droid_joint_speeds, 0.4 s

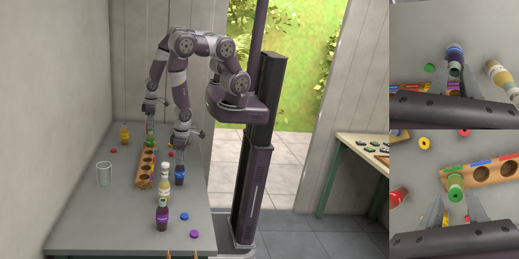R joints -18 40 31 89 0 20 20, 429 -65 158, -1 0 -100, 2 100 0, 43. L joints 18 32 43 117 -1 -11 -32, 275 259 130, -1 -1 -100, 26 97 -1, 25. Torso joints 824. Base. Camera 334 1348 744, -9 -92 -39, -99 7 8

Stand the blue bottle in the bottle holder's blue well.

[0.27, -0.35, 0.17, 0.42, -0.01, -0.24, 0.32, 0.54, -0.72, -0.19, -0.17, -0.04, -0.06, 0.39, 0.93, 1.00, 0.000, 0.000, 0.000, 0.000]
